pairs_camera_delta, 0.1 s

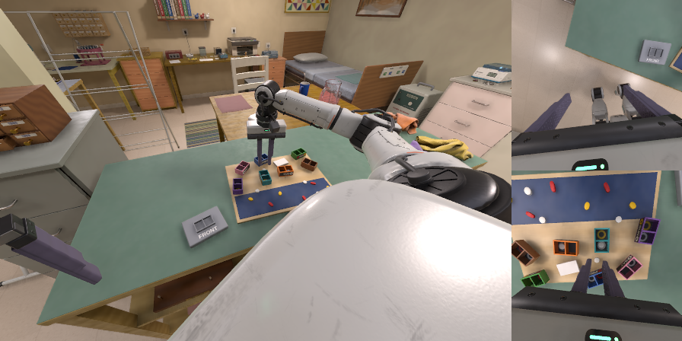R 35 -37 676, 0 73 68, -100 5 -6, 26. L -280 181 203, 0 73 68, 66 -51 54, 128. Base. Head -48 43. Camera 496, 0 -73 -68

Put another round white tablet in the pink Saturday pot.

R: position x=+0 y=+12 z=+12 rotation rx=+0.3 ry=+0.0 rz=+0.0 | base forward=+0 left=+0 turn_left=+0.0 | head pan=+0.1 tilt=+0.0
